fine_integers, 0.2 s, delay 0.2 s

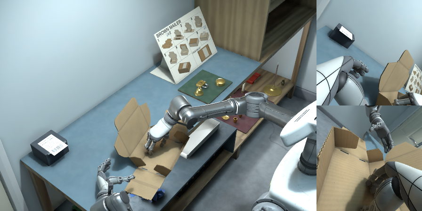R 694 -42 21, 19 -2 -98, 27 96 3, 43, tips 14 24 134, 26 90 137, 7 77 135, -11 44 72. L 700 187 80, 1 -98 -21, -100 -2 7, 104, tips 8 15 130, 25 -117 132, 7 -117 132, -11 -118 129. Base. Camera -102 887 1289, 49 -59 -64, -78 -63 -2
69442,-4186,2050,4026,29221,35,4334,1420,2404,13415,2633,8979,13653,684,7736,13506,-1080,4360,7165,70020,18660,7999,14040,-13007,10624,10370,824,1499,12989,2503,-11699,13180,687,-11719,13246,-1098,-11813,12868,0,0,0

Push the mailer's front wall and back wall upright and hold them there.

69387,-4153,869,4014,29266,-385,4232,1397,2432,13440,2829,8628,13720,682,7741,13503,-1078,4360,7124,70120,18681,7921,14045,-12996,10619,10370,828,1519,12982,2483,-11704,13165,692,-11684,13320,-1095,-11772,12870,1,-6,-3
